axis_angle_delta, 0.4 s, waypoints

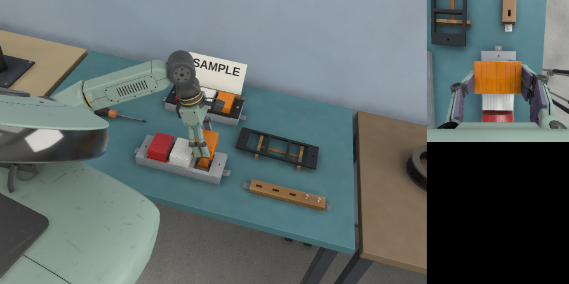R 673 -49 111, 7 -32 -94, -98 -21 0, 79. Base. Camera -64 -344 894, 67 25 -70, 43 -90 10

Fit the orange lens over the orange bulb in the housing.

position: -0.1 0.0 -1.0; rotation: -0.45 0.06 -0.89 0.6; gripper: 7.5
base: 0.0 0.0 0.0
